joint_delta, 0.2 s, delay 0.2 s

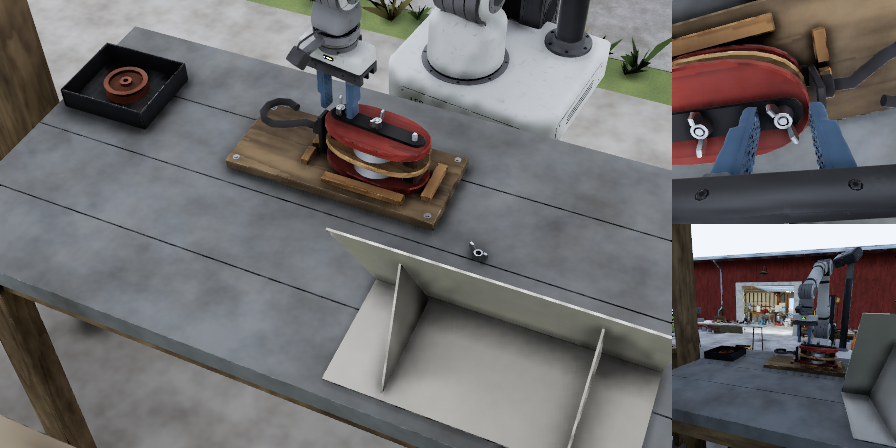R joints 5 3 122 0 55 -3, 443 -35 948, 0 0 -100, -3 -100 1, 38. Torso joints 387. Base. Camera 1413 615 1932, -56 -39 -73, -53 84 -4

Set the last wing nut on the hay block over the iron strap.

R444489461500548468497 B500500500
